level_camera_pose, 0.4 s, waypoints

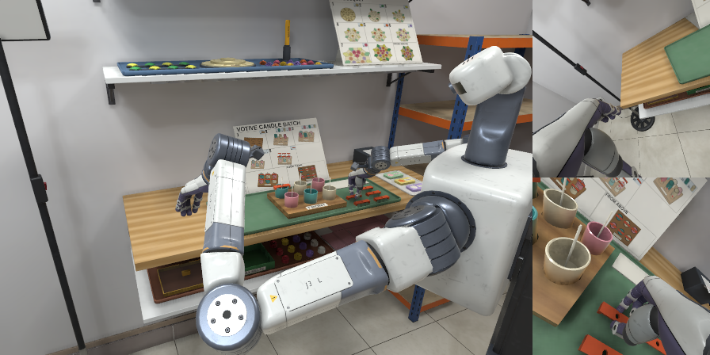R 378 652 1366, 0 100 0, -41 0 91, 5, tips 15 33 125, 15 61 126, 6 44 69, -9 40 61, -21 40 55. L -138 439 780, 0 100 0, 73 0 -68, 96, tips 15 12 123, 21 -106 124, 4 -106 125, -12 -107 122, -28 -104 102. Base. Camera 675, 1 39 92, 100 -2 0
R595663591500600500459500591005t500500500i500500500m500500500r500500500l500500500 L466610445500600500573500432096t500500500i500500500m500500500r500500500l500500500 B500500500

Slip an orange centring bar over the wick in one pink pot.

R593649591500600500459500591000t501508498i501492498m500500497r499501498l500501498
